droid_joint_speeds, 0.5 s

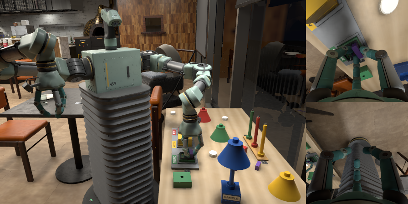R joints 126 74 -102 120 -118 131 -7, 354 -380 288, 0 0 -100, -99 -13 0, 33, tips 0 -25 147, 21 13 147, -21 12 147. L joints 84 20 -97 81 -126 97 85, 555 87 50, 2 2 -100, 62 78 3, 17, tips 0 16 148, 15 -10 147, -14 -10 147. Torso joints 332. Base. Camera 1144 -496 559, -79 53 -32, 57 82 -3

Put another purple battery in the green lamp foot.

[0.00, 0.00, 0.00, 0.00, 0.00, 0.00, 0.00, 0.77, 0.000, 0.000, 0.000, 0.000, 0.000, 0.000, 0.000, 0.000, 0.000, 0.00, 0.01, 0.00, 0.01, -0.01, -0.01, 0.01, 0.82, 0.000, 0.029, 0.005, 0.013, -0.013, 0.002, -0.015, -0.016, 0.002, 0.000, 0.000, 0.000, 0.000]
